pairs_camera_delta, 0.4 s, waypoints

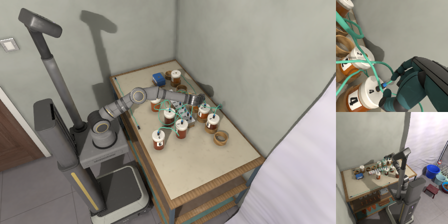R 223 -58 1417, 20 52 83, 48 -79 39, 12, tips 15 22 91, 15 56 92, 5 36 62. Base. Camera 1187, 0 -68 -73

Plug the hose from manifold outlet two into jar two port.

position x=+5 y=+7 z=+25 rotation rx=-0.5 ry=+0.4 rz=-0.3 grip=-3 thumb thumb_x=+0 thumb_y=+3 thumb_z=-1 index index_x=+0 index_y=-3 index_z=-1 middle middle_x=+0 middle_y=+0 middle_z=+0 | base forward=+0 left=+0 turn_left=+0.0
